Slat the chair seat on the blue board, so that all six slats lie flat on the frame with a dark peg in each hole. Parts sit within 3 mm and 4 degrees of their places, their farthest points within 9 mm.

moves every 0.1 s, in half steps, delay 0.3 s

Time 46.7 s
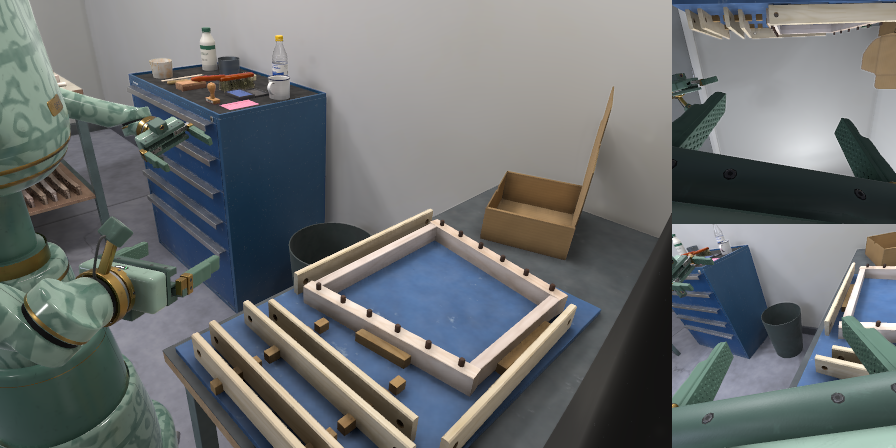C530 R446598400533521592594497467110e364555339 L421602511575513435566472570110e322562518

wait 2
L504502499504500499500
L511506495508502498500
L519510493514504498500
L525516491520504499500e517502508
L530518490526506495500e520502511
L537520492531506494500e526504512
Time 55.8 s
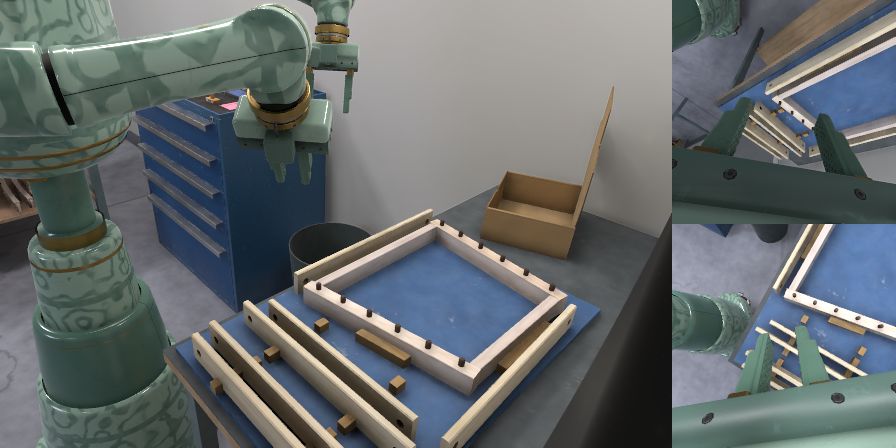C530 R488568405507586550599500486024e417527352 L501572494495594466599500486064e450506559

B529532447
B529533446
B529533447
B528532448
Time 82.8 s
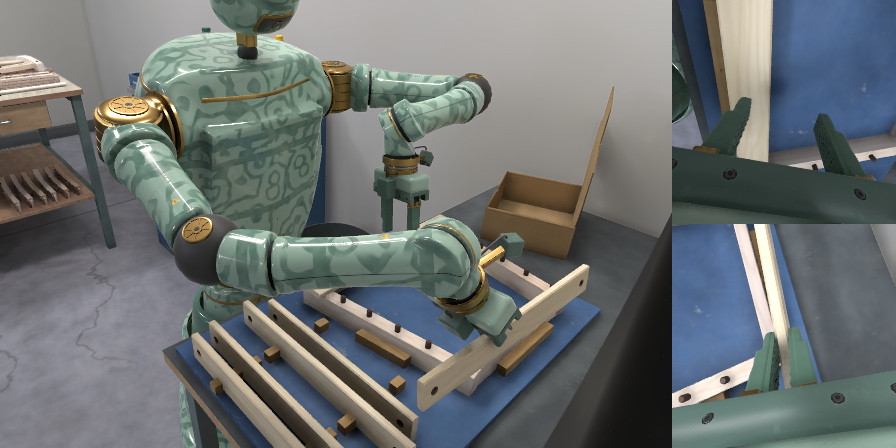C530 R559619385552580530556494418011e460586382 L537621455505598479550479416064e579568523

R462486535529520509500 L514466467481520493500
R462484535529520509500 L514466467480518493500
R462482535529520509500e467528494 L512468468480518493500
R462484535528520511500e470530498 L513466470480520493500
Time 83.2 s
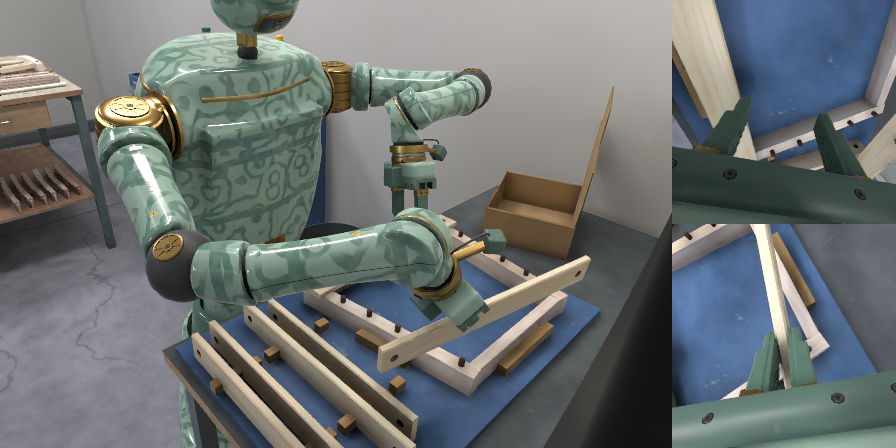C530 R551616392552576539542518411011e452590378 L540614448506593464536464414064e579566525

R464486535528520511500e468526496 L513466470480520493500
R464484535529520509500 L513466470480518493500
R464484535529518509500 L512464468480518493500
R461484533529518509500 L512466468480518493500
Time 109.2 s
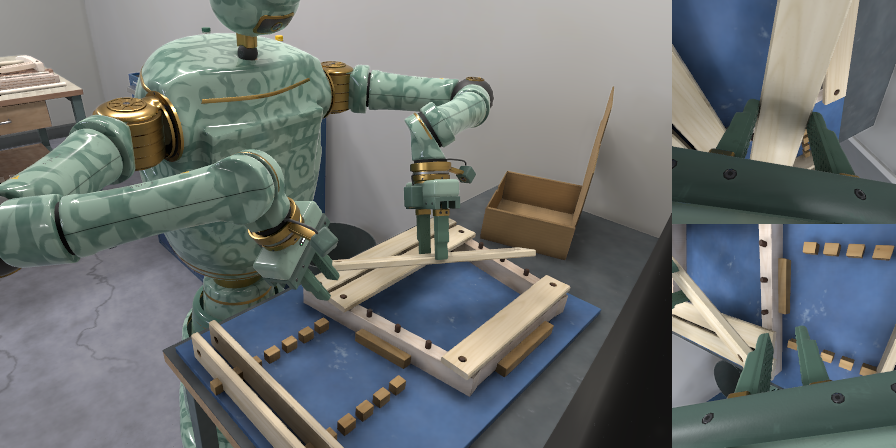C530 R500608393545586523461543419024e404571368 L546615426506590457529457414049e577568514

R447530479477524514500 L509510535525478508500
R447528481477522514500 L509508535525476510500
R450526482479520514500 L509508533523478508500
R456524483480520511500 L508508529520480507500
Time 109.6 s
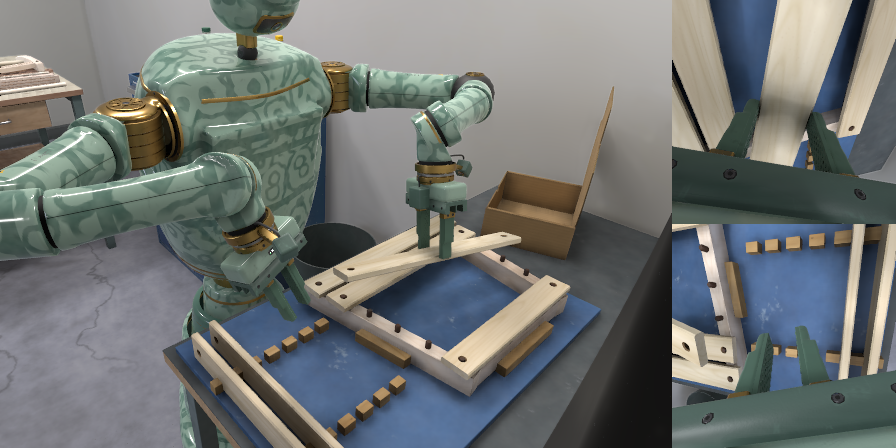C530 R487615388538593497441522422024e396570369 L549618435506598479550479416049e577565512

R466518488486516508500 L504504524516484506500
R476510494491510506500 L502502516511490503500
R486506495495504503500
L501500502502498499500
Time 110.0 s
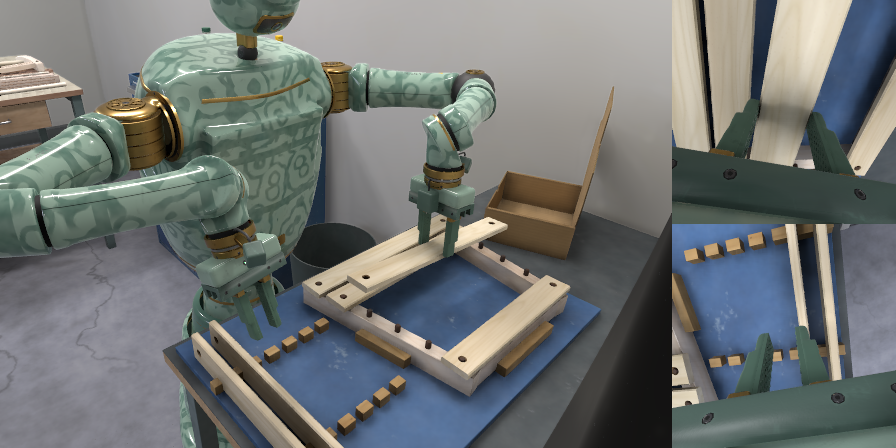C530 R477621383528593478428505431024e393570370 L551620442501600496564496423049e576564511

hold
R499498502
hold
R500502500 L499500502
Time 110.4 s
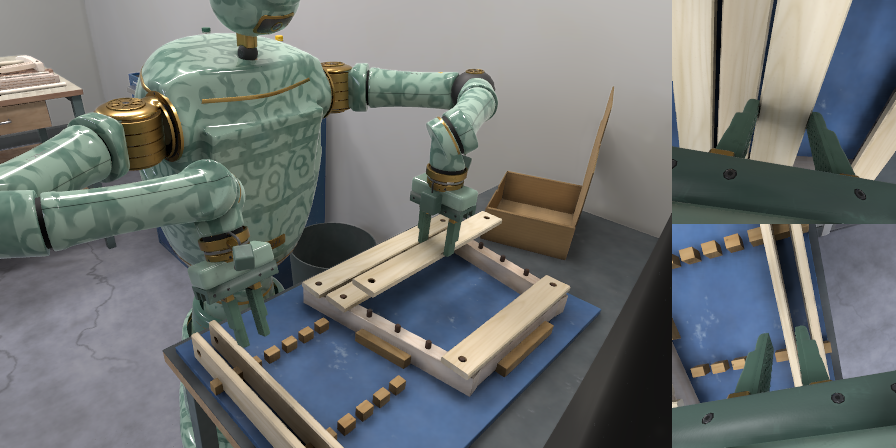C530 R474623383525593474426501433024e393570370 L551620443500600500567500426049e576564511

R500508500 L499506502
R500516500e506498500 L500520500
R500528500 L500534500
R501536498 L500540500
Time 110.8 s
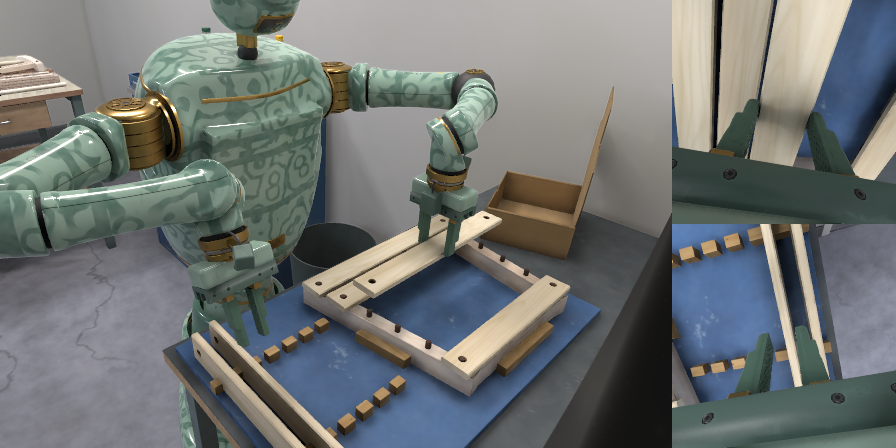C530 R474623383525593474426501433024e393571370 L551621443500600500567500426049e576564511

R501542498 L498540501
R502540499498502501500 L498534501
R502534499 L499524502
R500528500500500500500 L501516502
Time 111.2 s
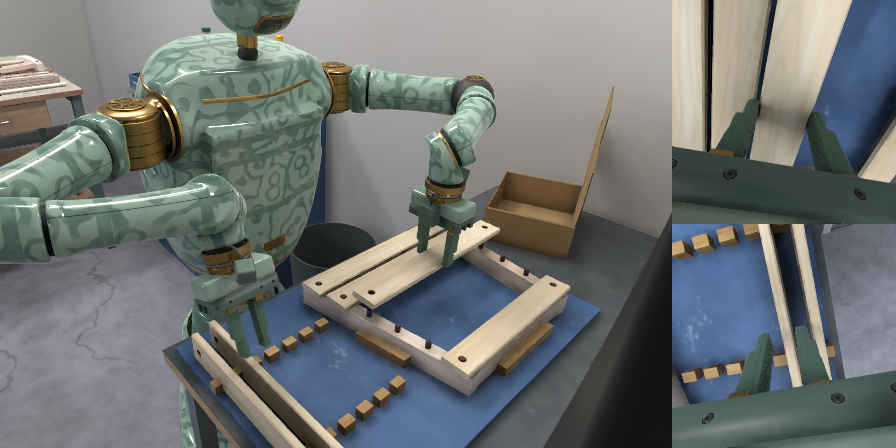C530 R475629382525593474426501433024e394572370 L551627443500600500567500425049e576568510

R498522501 L500512500
R500514500 L500508500
R500508500
R500504500 L500504500
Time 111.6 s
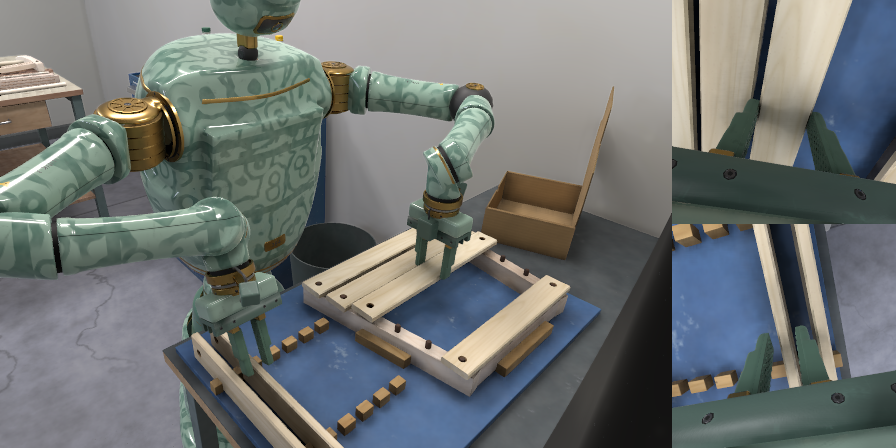C530 R475637382524593473426500433024e395576370 L551634443500600500567500425049e576572510

hold
R500500500
hold
hold
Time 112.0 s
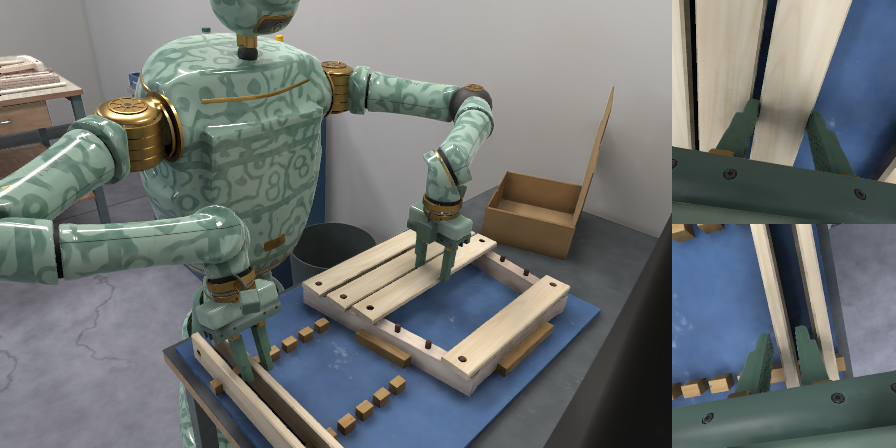C530 R475639382524593473426500433024e395576370 L551635443501600500567500425049e576572510

R499498502500500500476 L498500501500500500515
hold
hold
R500500500
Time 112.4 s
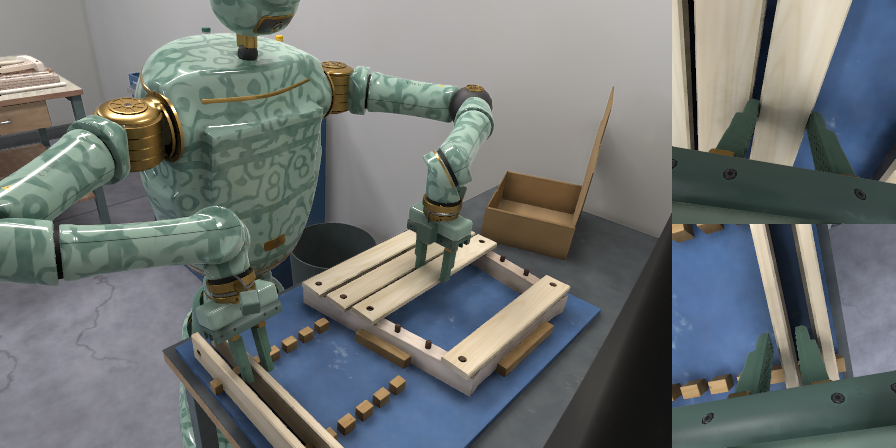C530 R475639382524593473426501433024e395576370 L551635443500600500567500425049e576572510

R500494500 L500496500
R500486500 L500490500
R500470500 L500478500498502501500
R500452500 L499468498496504499500
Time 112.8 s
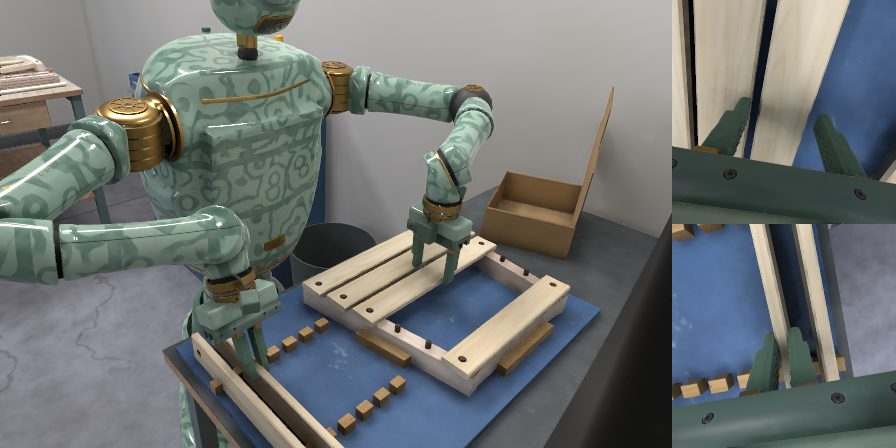C530 R475639382524593473426501433011e395576370 L551635443500600500566500425064e576572510

R503440503502498499500 L498462494491508496500
R512438507503496497500 L497462490486514495500
R524446514507492494500 L499464488482518494500
R539458521512486493500 L498466486480520493500
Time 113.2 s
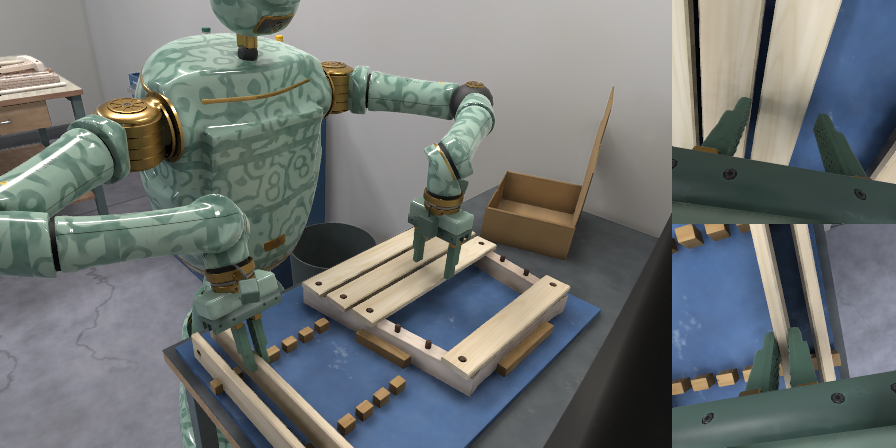C530 R475631382524593474426501433011e394573370 L551630443501600498565498424064e577569511

R551472528518480491500 L498468484480520493500
R558480532522478488500 L497468482480520493500
R561484534524478488500e531502494 L497468482477520492500
R561484534524476488500 L498468484477522492500
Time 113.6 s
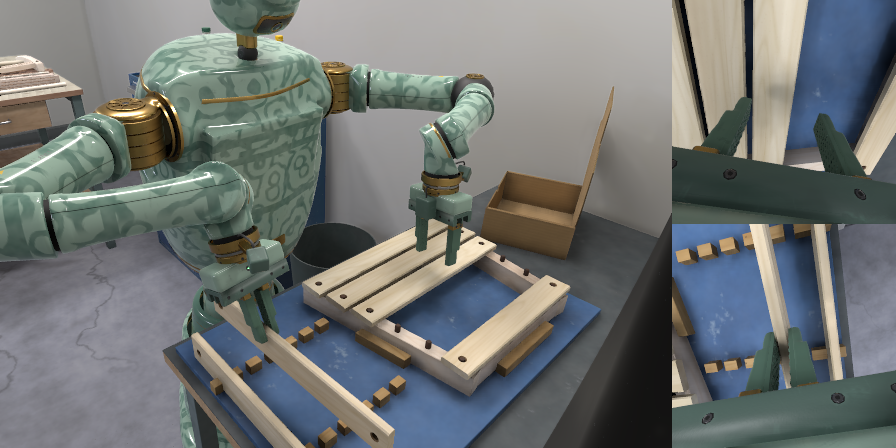C530 R482621386530594484432509427011e398571369 L551622440505598483553483417064e578566515

R561482534522476488500 L498468484478522494500
R561482534524476488500 L497466482478520494500
R561484535523478486500 L496466485480520493500
R561484534523478486500 L496466485480522493500
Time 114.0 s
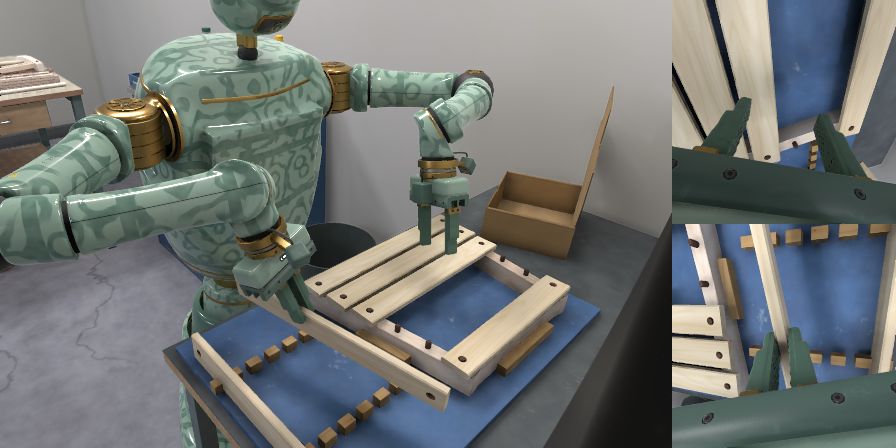C530 R494618392537593504445526420011e404571368 L550616436506595468540469414064e578566518

R559482534524476488500 L496466485477522492500
R559482534522476488500 L496468485477520492500
R557482535522478488500 L494468485478520494500
R557480535524478488500 L494466485478520494500
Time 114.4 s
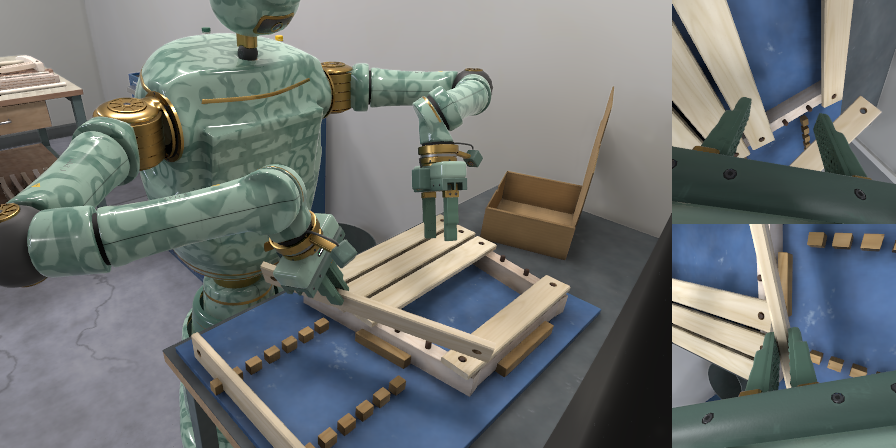C530 R509614400543585531466547418011e417576367 L550608432505587451521451416064e579566524

R554482531522480488500 L494466485480520493500
R548482526520482489500 L496470486482518494500
R535486522514486492500 L495478491486514495500
R523490515509490495500 L497486495491510496500
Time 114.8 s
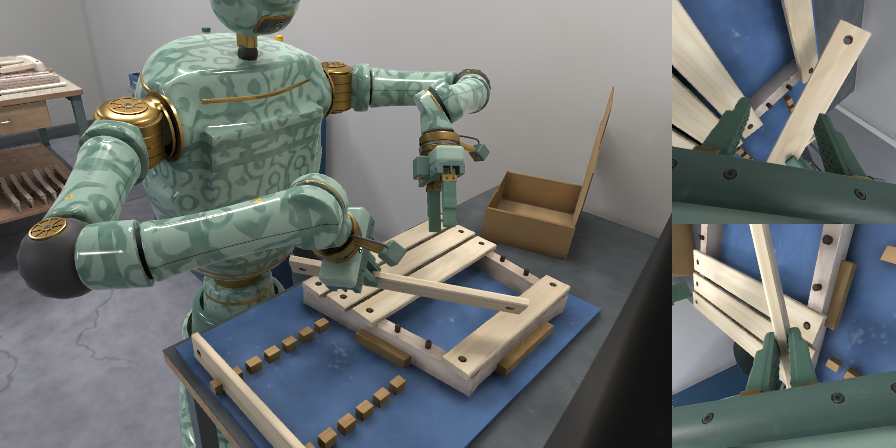C530 R522610408542574553485563424011e429580368 L548600428501577436505436423064e579567528

R510494508505494497500 L497490497
R503498503
L500498500498500501500
hold
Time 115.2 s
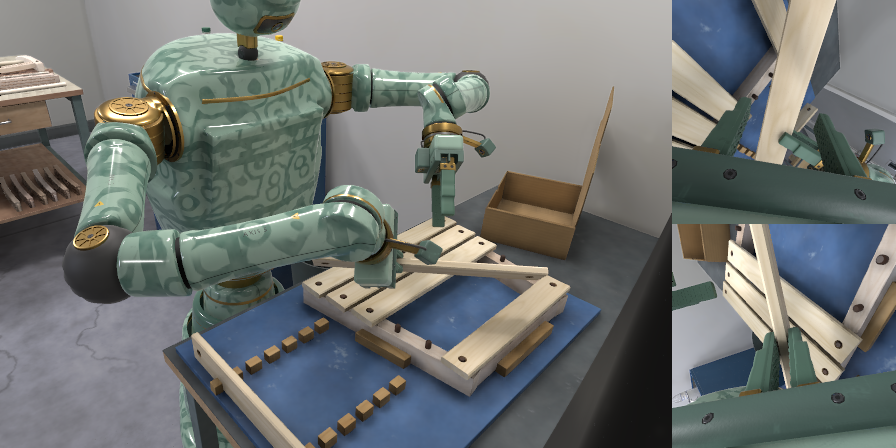C530 R528607412539567563495570429011e435582370 L548597426497571430496430429064e579568530

hold
L495506495
L489514489
L483524476
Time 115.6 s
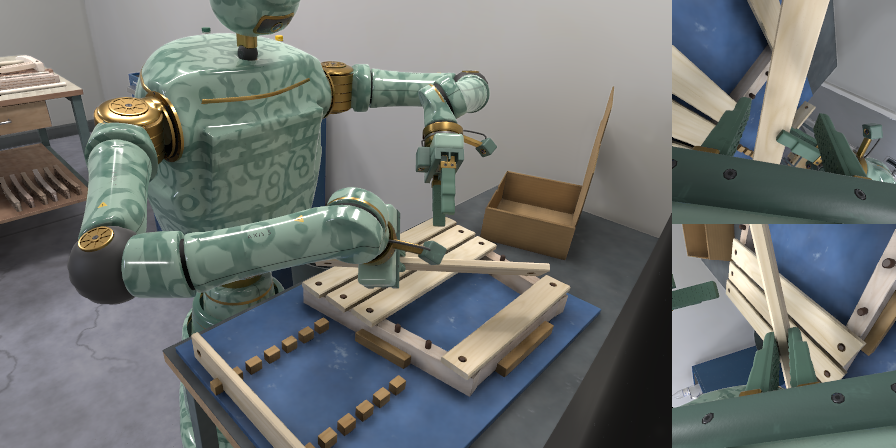C530 R529607412539566564497571429011e436583370 L548596426496570429496429430064e579568530

L476534465
L475538461
L478538463
L484530471
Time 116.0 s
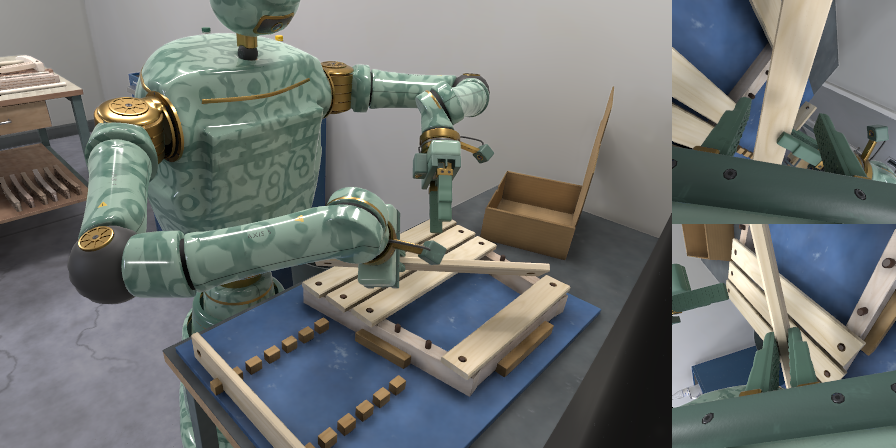C530 R529607412539566564496571429011e436582370 L545600422496570429496429430064e579571524

L491520482
L495512491
L498504494
hold
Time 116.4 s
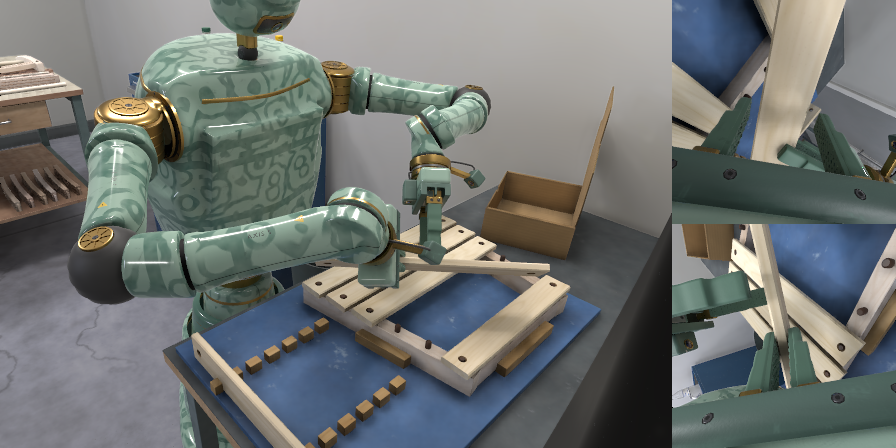C530 R529607412539566564496571429011e436582370 L542607415496570429496429430064e578574517

hold
L498500501500500500474
hold
hold
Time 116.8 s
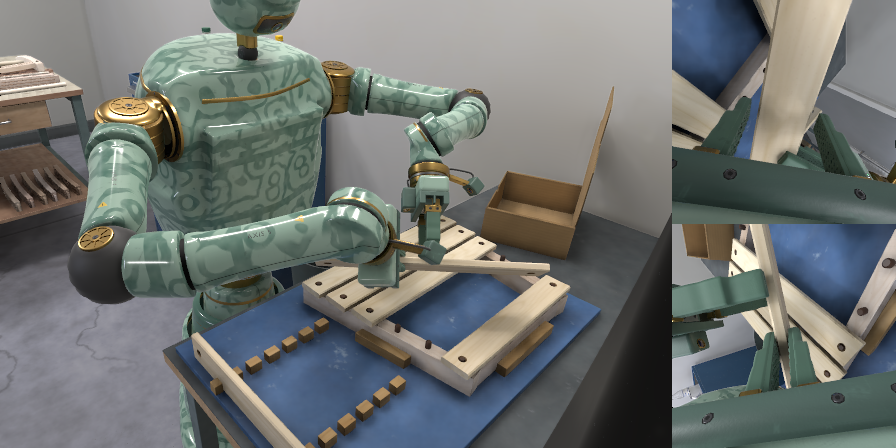C530 R529607412539566564496571429011e436583370 L541609413496570429496429430064e577576515

L501498502
hold
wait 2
R498498501500500500513
hold
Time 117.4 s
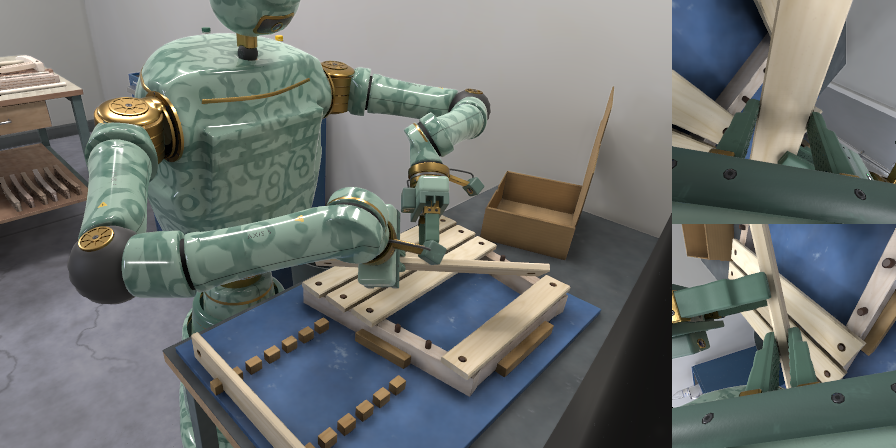C530 R529607412539566564496571429011e436583370 L541609413496570429496429430049e577576515

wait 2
R498496499
R494490493
R485482481498502501500 L501498502500498500500
R471476468496504501500 L501500504502496501500
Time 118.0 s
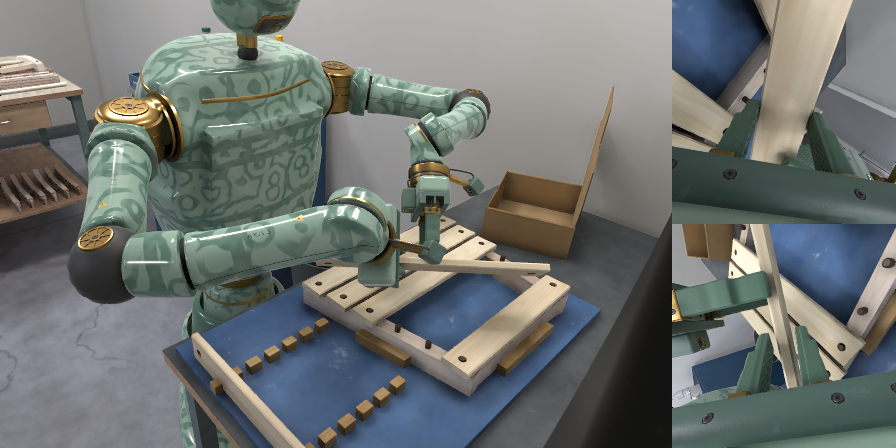C530 R529607412539566564496571429024e436582370 L541609413496571429496429430049e577576515

R452474459491510505500 L506502509509492502500
R435478451485516506500 L512506513514486505500
R427486451481518507500 L517508516519482507500
R426500456480520510500 L520512520523478508500
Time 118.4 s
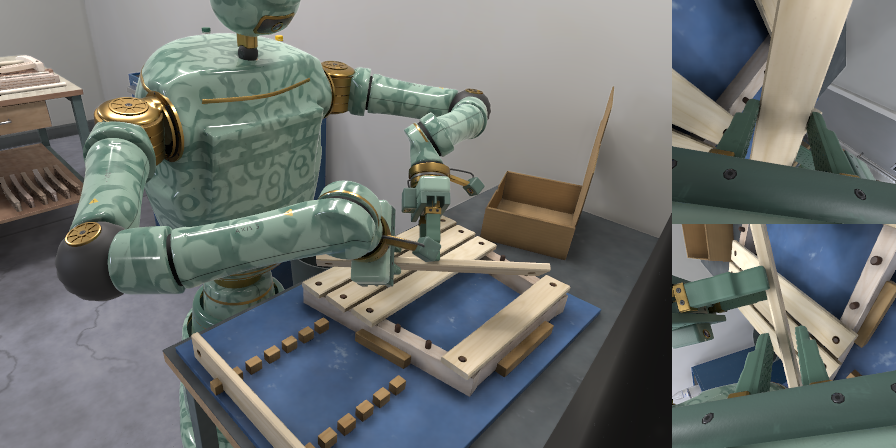C530 R524603407540568561494569428024e429579368 L542610414497572430498430428049e577575515

R430514461478524512500 L522512521525476508500
R435524468476524512500 L523512523525476508500
R439528473476524511500 L523510523525476508500
R441530474476524511500 L521510523525476508500
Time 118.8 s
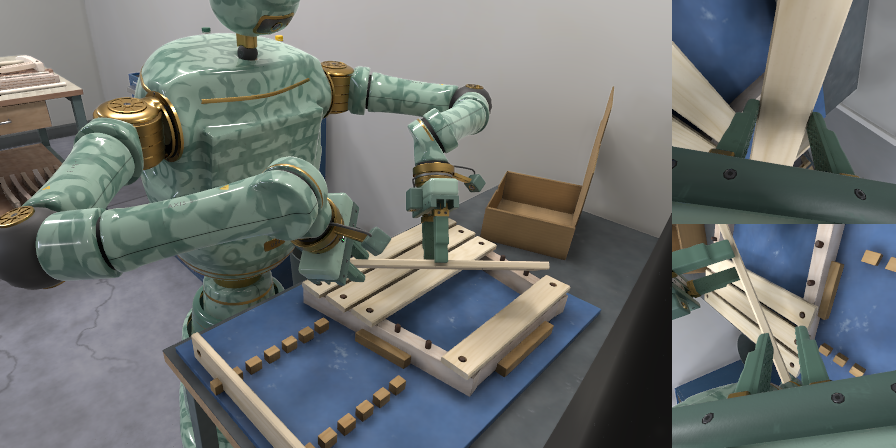C530 R509602396544578544478557421024e411574367 L546612417502582442513442419049e577571513

R441530472476524512500 L520510522525478508500
R441530472476522512500 L520510522525478508500
R441530474476522512500 L521510523525476508500
R441528474476524511500 L521510523525476508500
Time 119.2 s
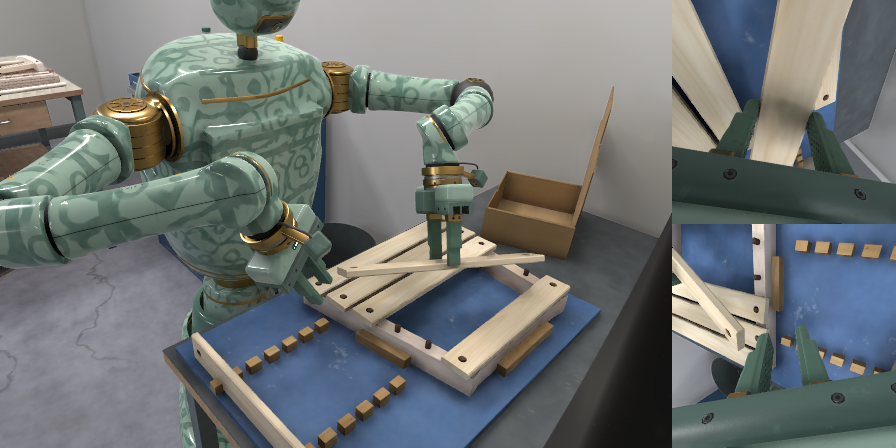C530 R495609390544588520459540418024e399571369 L551615422506591460532460414049e576568510

R439530473476524511500 L521510523525476508500
R439530473476524512500 L521508523525476508500
R442526476478524512500 L518508520523478508500
R449522478480520510500 L515508519520480507500
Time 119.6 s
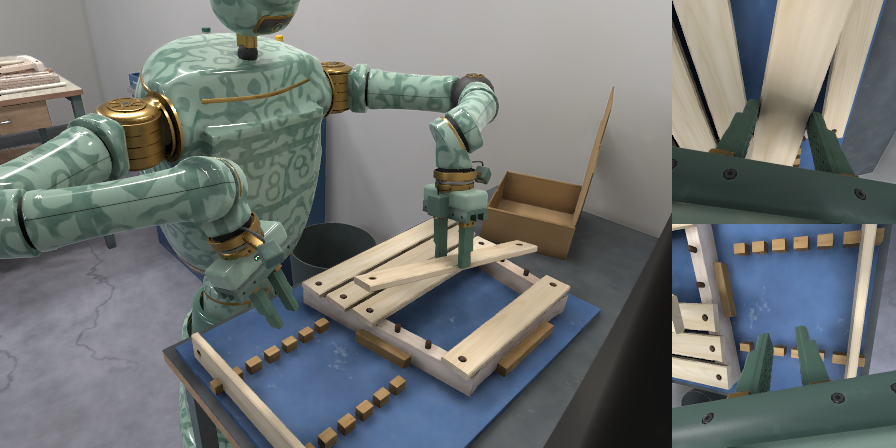C530 R484614384539592499443523421024e391571371 L555617426505597477548477415049e576565508

R460518484483514507500 L512506515516484504500
R473512491489510505500 L507502511509490502500
R484506496495506503500 L503500505504496501500
hold
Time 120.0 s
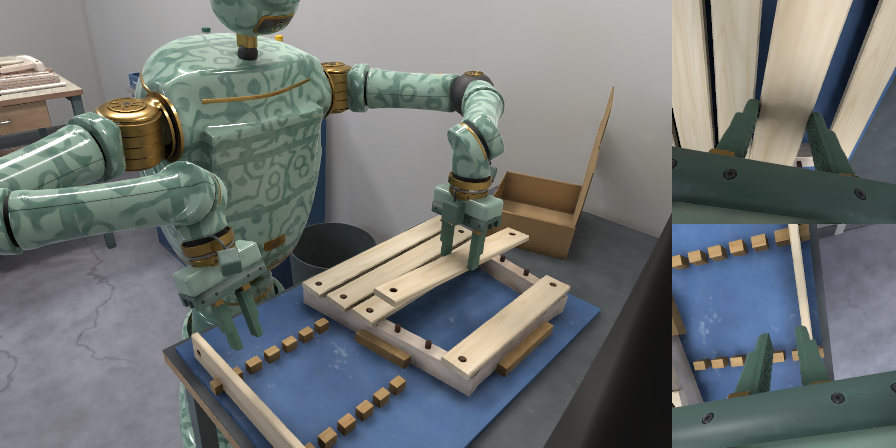C530 R471621378530593478429506430024e384571374 L559620431501600495563495422049e574564504

hold
L499498502500500500500
hold
hold
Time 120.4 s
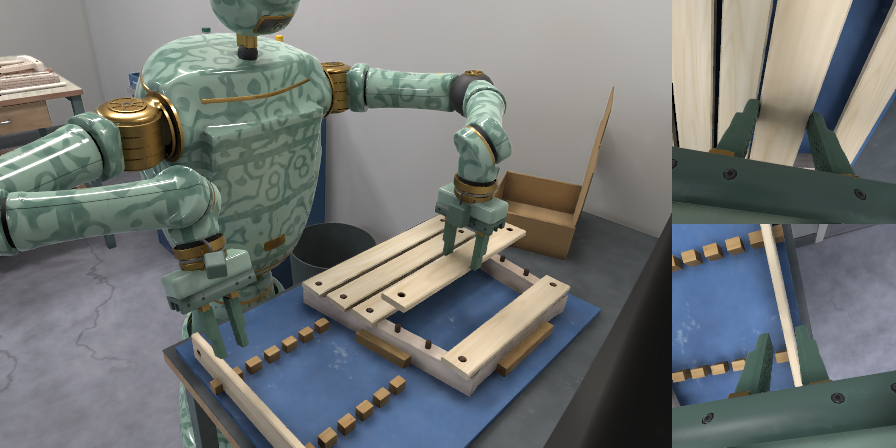C530 R468622377526592472426501433024e383571374 L561620432500600500566500425049e574563503

R500504500 L500504500
R500512500 L500512500
R499524498 L500526500
R501532498e504502499 L500538500
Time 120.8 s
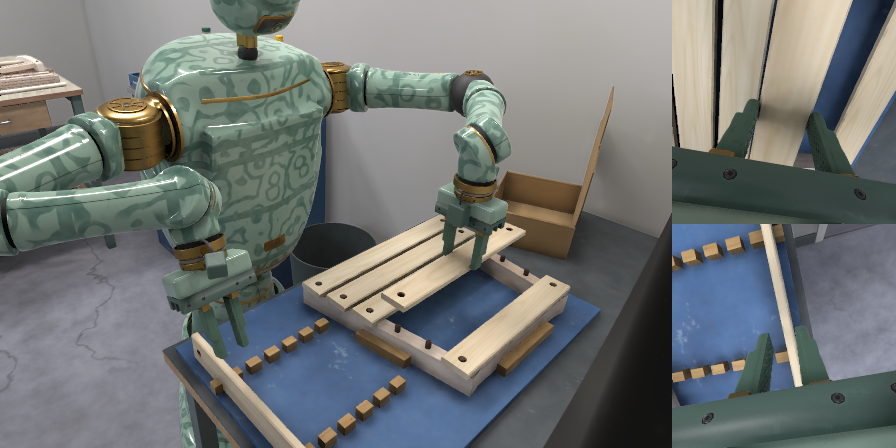C530 R468623377526592472426501433024e383571374 L561620433500600500566500425049e574564503

R502538499 L498542501
R501542498 L499538502
R499540498 L501530502500500500500
R500532500 L500520500
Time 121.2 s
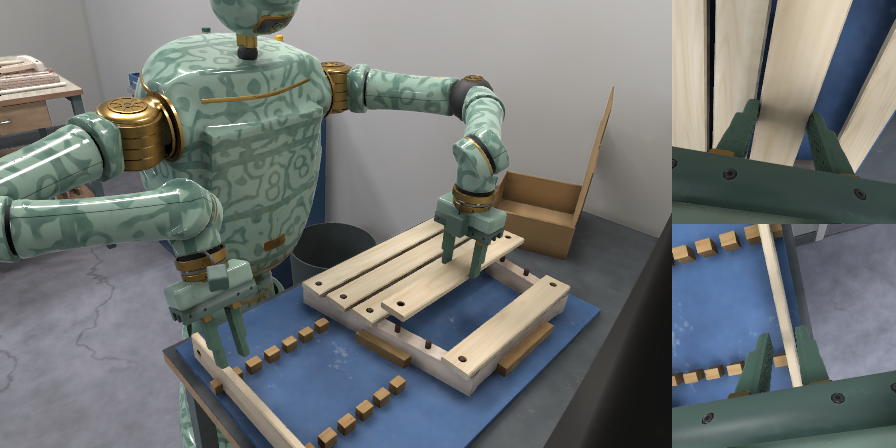C530 R468628376526592472426501433024e383572374 L561626432500600500566500425049e574567503

R500524500 L498514501
R500518500 L498508501
R500510500 L500506500
R500506500 L500506500
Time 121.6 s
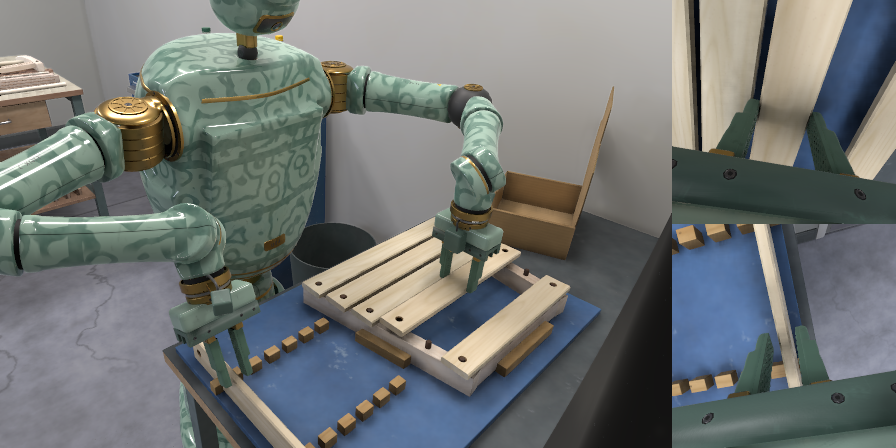C530 R468636376526592472426501433024e384575374 L561633432500600500566500425049e574571503

hold
hold
hold
hold
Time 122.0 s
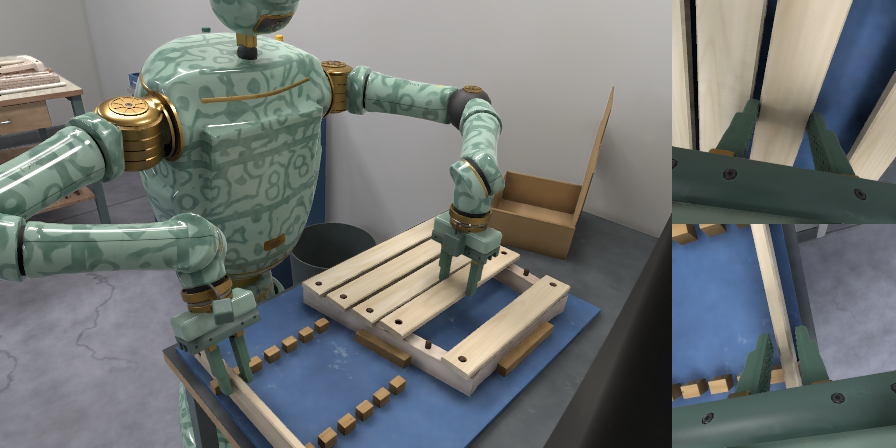C530 R468639376526592472426501433024e385576374 L561634432500600500567500425049e574571503

R500500500500500500476 L500500500500500500515
hold
hold
hold
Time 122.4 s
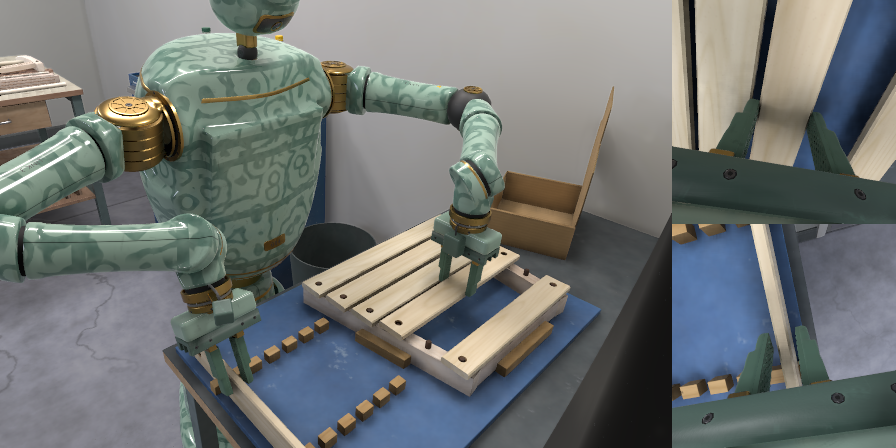C530 R468639376526592472426501433024e385576374 L561635432500600500567500425049e574571503

R500494500 L498496501
R500486500 L499490502
R500470500 L498478501498502501500
R501452502 L498468499496504499500
